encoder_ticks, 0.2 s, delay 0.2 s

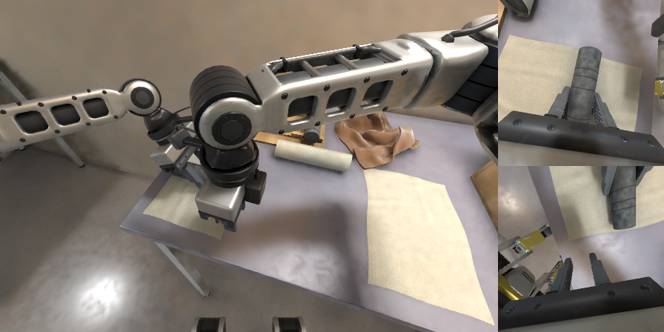R joints 94 11 -92 117 93 -87 34, 290 24 77, 0 1 -100, 95 -31 0, 32. L joints 77 44 -87 100 104 -70 -58, 418 99 20, -15 -45 -88, -95 32 0, 41. Torso joints 377. Base. Head 0 49. Camera 118 0 397, 66 0 -75, 0 -100 0
3119,2175,998,3374,3102,1062,2430,32,2923,2554,1058,3183,3226,1256,1385,41,377,0,0,2048,2047,2602

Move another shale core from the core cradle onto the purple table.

3118,2175,998,3374,3101,1062,2430,32,2923,2552,1057,3182,3222,1257,1386,30,377,0,0,2048,2047,2602
